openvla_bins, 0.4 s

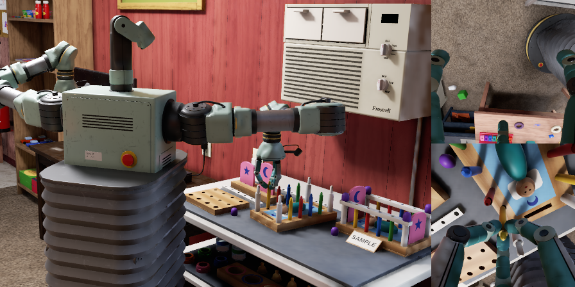R 180 138 1837, -2 97 22, -50 18 -84, 6, tips 0 -11 146, 9 5 146, -10 6 146. L -540 -86 2001, -2 97 22, 97 8 -25, 142, tips 0 82 147, 71 -41 147, -71 -41 147. Base. Camera 669, 2 -97 -23

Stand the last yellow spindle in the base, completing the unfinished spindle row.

128 130 127 128 128 128 0 128 132 125 123 126 123 132 125 124 128 128 128 128 128 128 255 128 128 128 128 128 128 128 128 128 128 128 128
